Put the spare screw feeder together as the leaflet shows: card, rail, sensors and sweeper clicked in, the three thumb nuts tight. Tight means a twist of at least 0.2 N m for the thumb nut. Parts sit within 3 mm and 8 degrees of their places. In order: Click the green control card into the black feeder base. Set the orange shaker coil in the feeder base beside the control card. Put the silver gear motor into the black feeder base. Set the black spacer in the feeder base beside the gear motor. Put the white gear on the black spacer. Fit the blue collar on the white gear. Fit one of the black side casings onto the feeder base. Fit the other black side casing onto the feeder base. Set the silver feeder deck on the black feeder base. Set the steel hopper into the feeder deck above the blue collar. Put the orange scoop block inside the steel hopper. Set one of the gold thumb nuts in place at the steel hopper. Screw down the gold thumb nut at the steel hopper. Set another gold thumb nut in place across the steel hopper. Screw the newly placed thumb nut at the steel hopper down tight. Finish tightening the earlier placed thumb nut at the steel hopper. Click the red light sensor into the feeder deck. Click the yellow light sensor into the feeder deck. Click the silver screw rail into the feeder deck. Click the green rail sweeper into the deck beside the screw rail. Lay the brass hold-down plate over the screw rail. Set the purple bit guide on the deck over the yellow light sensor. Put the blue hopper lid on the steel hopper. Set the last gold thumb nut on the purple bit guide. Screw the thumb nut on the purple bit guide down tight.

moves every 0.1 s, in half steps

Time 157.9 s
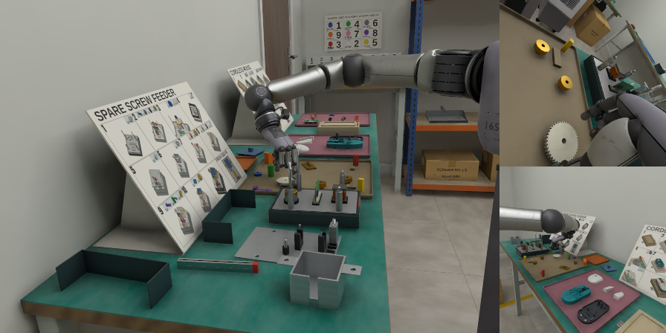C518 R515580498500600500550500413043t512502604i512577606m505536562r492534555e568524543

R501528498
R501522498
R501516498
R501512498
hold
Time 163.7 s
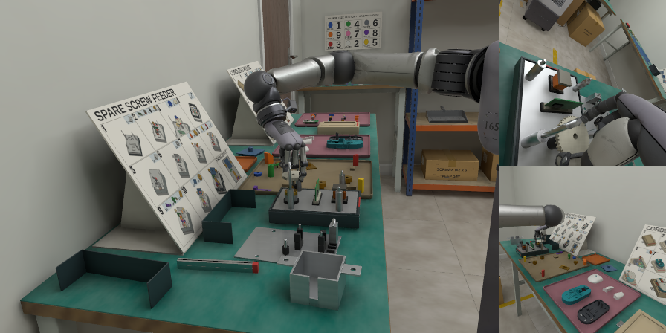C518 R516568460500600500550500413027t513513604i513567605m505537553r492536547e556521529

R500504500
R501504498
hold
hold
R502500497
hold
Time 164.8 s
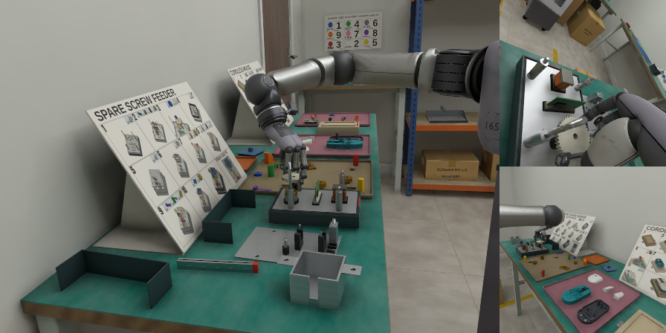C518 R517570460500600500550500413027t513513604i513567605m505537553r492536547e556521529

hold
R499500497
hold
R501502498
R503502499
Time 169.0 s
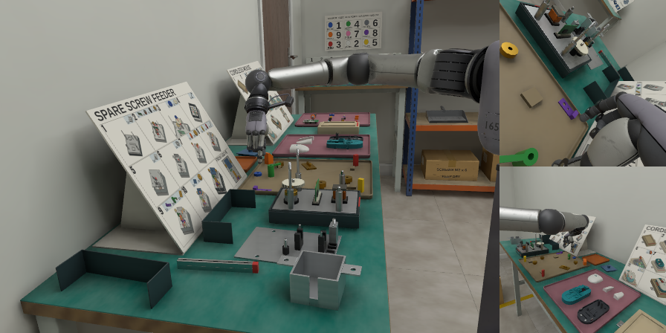C518 R500573510500600499482499402038t512505605i513573606m505536562r492534555e574524547

R481544561502518501500
R488540542502512501500
R491530525
hold
hold
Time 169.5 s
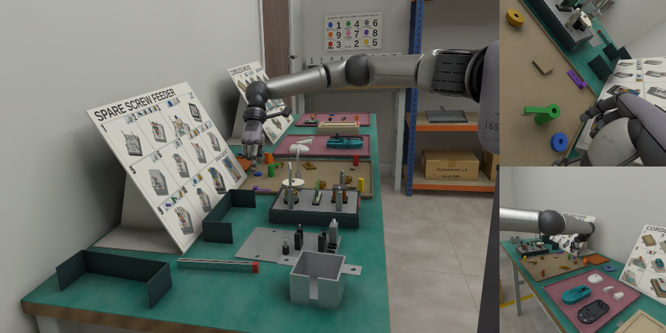C518 R497580519500600500474500404038t512505605i513573606m505536562r492534555e573525547

hold
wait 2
Rt500499500i499503500
Rt500494500i499508500
Rt500489500i500512499
Rt500487499i500512498
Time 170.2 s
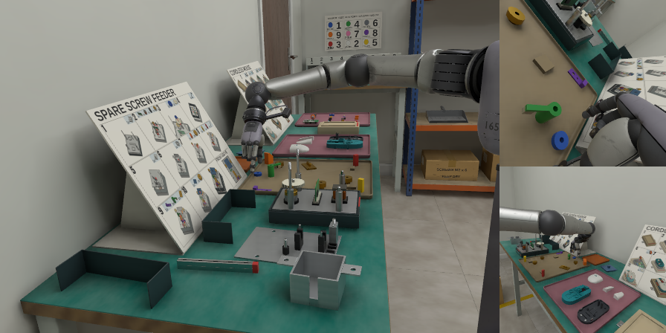C518 R497581519500600500473500404051t512497605i512583605m505536562r492534555e573525547

Rt501490498i501508498
hold
hold
Rt500499500
hold
hold
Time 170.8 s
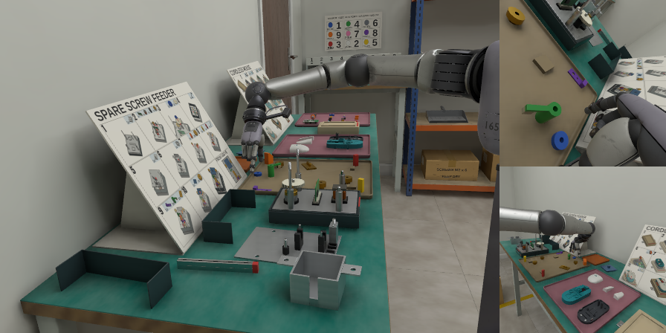C518 R497581519500600500473500404061t513489603i513589604m505536562r492534555e573525547

hold
R503500499t500501500i500498501
R503504499t500508501i500489498
R503510499t500511497i500483490
R501516498t500514492i500485488
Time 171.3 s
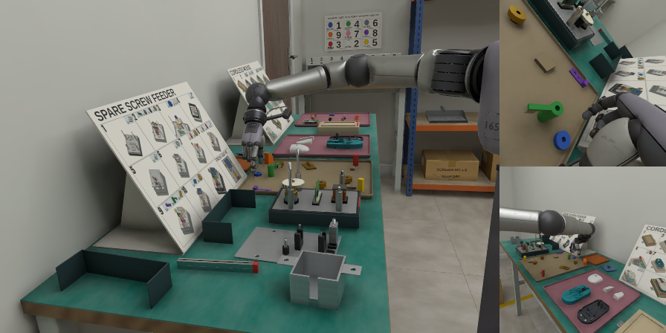C518 R497582519500600500473500404044t513499603i513574599m505536562r492534555e573525547

R501520498t500513487i500490489
R501524498t500511489i500497495
R501528498499500497500t500509493i500496498
R501526498t499503498i500496500
R501522498t500502499i500499500
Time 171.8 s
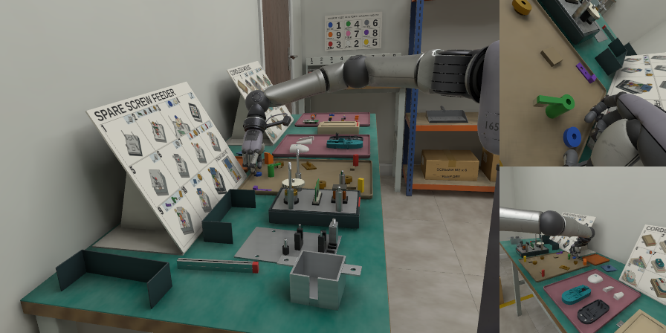C518 R497587519501600500474500404026t513513591i513565591m505536562r492534555e572526546

R501518498t500503500i500498500m500500499
R501514498t500502500m500500501
R501508498t500501500i500497500m500501500
Rt501503499i501495499m500500498r500500498
Rt501500500i500499500m499500500r500500501
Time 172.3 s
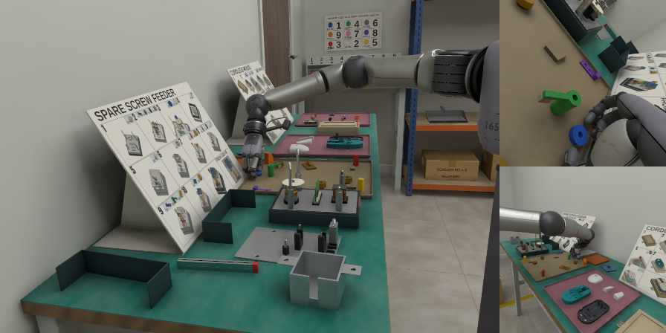C518 R497589519501600500474500404021t513516590i514562591m505537561r492534554e571526545

Ri500501500m500500501r500500501
Rr500500501
Rt499499500i499503501
Rt500504500i500496501
R501500498
Ri501495500
Rt500503500i500495500
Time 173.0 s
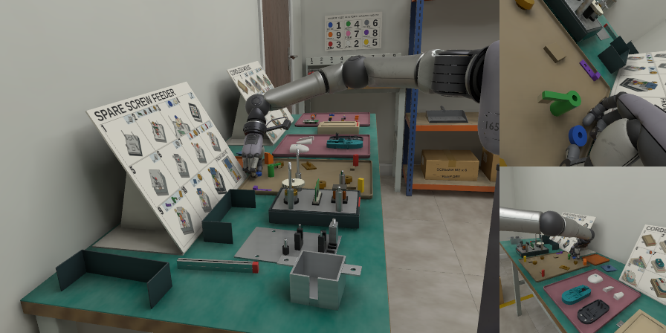C518 R497589519501600500474500404018t514518591i514560592m505537563r492534555e571526545

Ri500495500
Rt500502500i500495500
Rt501503500i501495500
Rt501503500i501495500
Rt501503500i501495500
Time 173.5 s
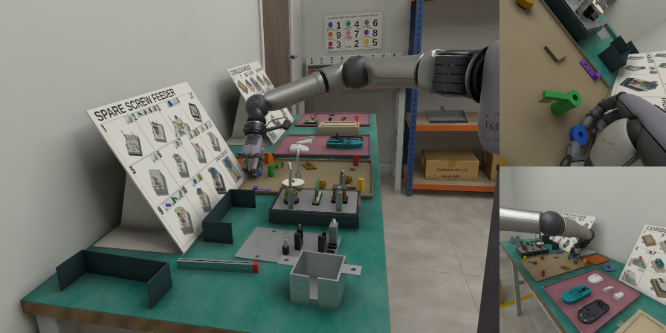C518 R497589519501600500473500404011t514522591i515554591m505537563r492534555e571526545

Rt500503500i500497501
Rt500500499i500499499m500500499
Rt500502498i500497498m500500497r500500498
R500500500
Rt500504499i500496499m500500497r500500497
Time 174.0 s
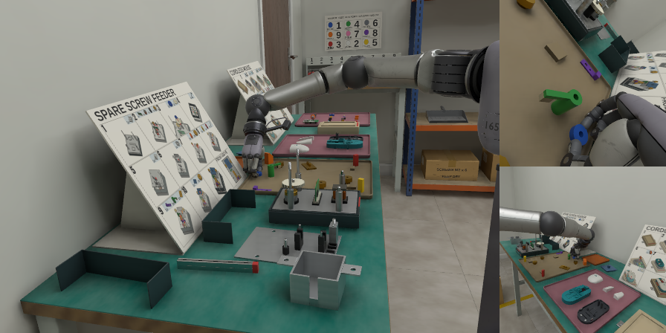C518 R497590520501600500473500404009t515524590i515553591m505537560r492534554e571526545

Rm500500497
Ri501496499r500500498
R501498498m500500497r500500498
Rr500500498
R501496498
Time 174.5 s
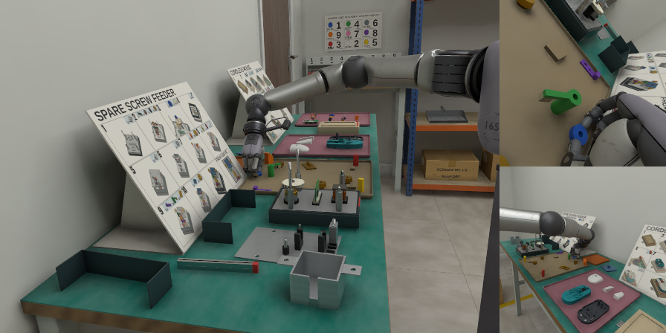C518 R497589520501600500473500404009t515524590i515553591m505537556r492534551e571526545

R501486498m500500498r500501498
R503472495500502500500
R505456489499504502500
R508444479499506502500
R515432457500510500500
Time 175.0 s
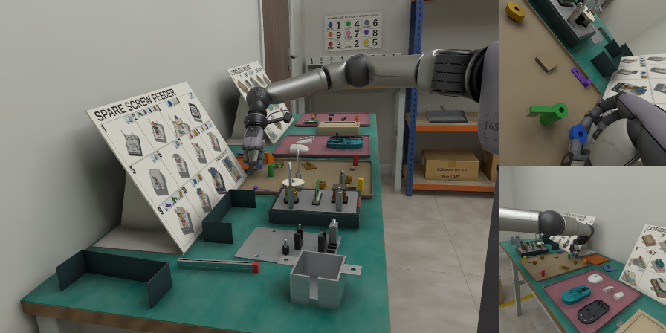C518 R498583518500600500471500404009t515524590i515553591m505537554r492535549e573525547

R522424436500514500500
R528420411500520500500
R534422394500524500500
R537424384500526500500
R541428379500528500500
